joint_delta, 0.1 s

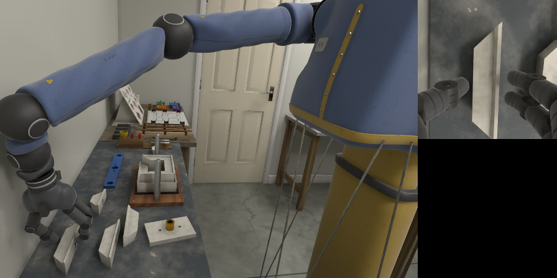R joints 82 -13 -124 37 -78 20 -37, 874 93 55, -14 -20 -97, -99 3 14, 47, tips 0 -36 176, 15 34 178, -15 34 178. Torso joints 902. Camera 671 725 551, -22 -92 -33, -97 20 9

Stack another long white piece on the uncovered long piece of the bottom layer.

R486491491478508501494500t500500500i500500500m500500500
